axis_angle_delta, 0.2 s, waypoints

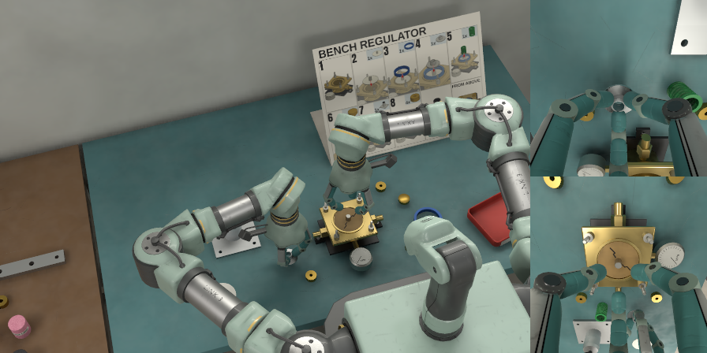R 480 -5 118, 0 0 -100, -87 50 0, 32, tips 0 -24 146, 21 12 146, -21 12 147. L 438 155 44, 0 0 -100, 86 50 0, 14, tips 0 15 146, 13 -7 146, -13 -8 146. Base. Camera -473 340 1523, 61 -10 -79, -25 -96 -7

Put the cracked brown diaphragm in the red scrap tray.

right position: 0.1 0.6 -0.5; rotation: 0.44 0.82 -0.36 0.3; gripper: 3.0; thumb: 0.0 0.2 0.0; index: 0.0 0.0 0.0; middle: 0.2 -0.1 0.0
left position: -0.1 0.0 -0.2; rotation: 0.19 0.18 -0.97 0.4; gripper: 0.0; thumb: 0.0 -0.3 -0.1; index: -0.5 0.3 -0.3; middle: 0.4 0.2 -0.3
base: 0.0 0.0 0.0
